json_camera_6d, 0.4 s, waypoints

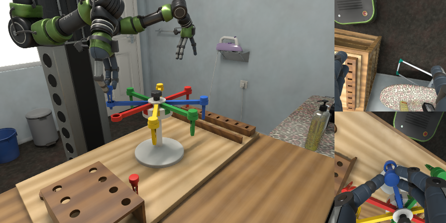R -180 -78 647, 1 89 45, 17 -44 88, 16, tips 0 -16 145, 12 16 147, -12 17 146. L 109 -305 1146, 3 91 40, 65 -33 69, 126, tips 0 75 145, 12 -74 147, -12 -74 147. Base. Camera 449, -3 -91 -41
{"right": {"position": [-0.180, -0.078, 0.647], "rotation": [-0.986, -0.063, 0.154, 0.166, -0.443, 0.881], "gripper": 0.016, "thumb": [0.000, -0.016, 0.145], "index": [0.012, 0.016, 0.147], "middle": [-0.012, 0.017, 0.146]}, "left": {"position": [0.109, -0.305, 1.146], "rotation": [-0.763, -0.238, 0.600, 0.645, -0.326, 0.691], "gripper": 0.126, "thumb": [0.000, 0.075, 0.145], "index": [0.012, -0.074, 0.147], "middle": [-0.012, -0.074, 0.147]}, "base": [0.000, 0.000, 0.000]}

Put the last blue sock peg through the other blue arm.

{"right": {"position": [-0.179, -0.042, 0.663], "rotation": [-0.986, -0.062, 0.155, 0.166, -0.443, 0.881], "gripper": 0.001, "thumb": [0.000, -0.007, 0.141], "index": [0.012, 0.008, 0.144], "middle": [-0.012, 0.009, 0.144]}, "left": {"position": [0.109, -0.305, 1.146], "rotation": [-0.763, -0.238, 0.600, 0.645, -0.326, 0.691], "gripper": 0.126, "thumb": [0.000, 0.075, 0.145], "index": [0.012, -0.074, 0.147], "middle": [-0.012, -0.074, 0.147]}, "base": [0.000, 0.000, 0.000]}
